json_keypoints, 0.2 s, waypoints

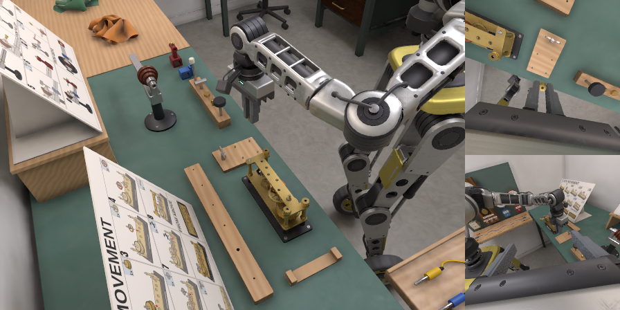R 411 -125 1196, -6 94 -35, 100 7 1, 110. L 472 153 959, 0 0 -100, 55 -83 0, 14. Base. Camera 505 816 1536, 2 -68 -73, -100 4 -6
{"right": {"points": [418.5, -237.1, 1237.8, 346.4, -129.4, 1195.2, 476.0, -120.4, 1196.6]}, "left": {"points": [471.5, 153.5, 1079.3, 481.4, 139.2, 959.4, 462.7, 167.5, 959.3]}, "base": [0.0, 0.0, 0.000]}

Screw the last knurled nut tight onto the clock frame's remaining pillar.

{"right": {"points": [418.3, -237.0, 1237.4, 346.2, -129.3, 1194.8, 475.9, -120.3, 1196.2]}, "left": {"points": [475.3, 187.3, 1100.3, 483.9, 183.1, 980.2, 466.3, 192.5, 980.3]}, "base": [-0.2, 0.0, 0.000]}
